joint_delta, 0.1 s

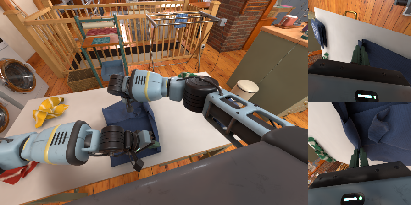R joints 102 0 -91 63 53 -103 60, 594 -60 846, 24 -47 -85, 1 88 -48, 6. L joints 95 27 -100 121 -122 41 -80, 338 -68 832, -1 -68 -73, 0 73 -68, 3. Torso joints 412. Base. Head -15 50. Camera 185 -20 1314, 62 -17 -77, -26 -97 0

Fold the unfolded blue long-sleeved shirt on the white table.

R493465472466476499492502 L467533499498483431471497 B500500500
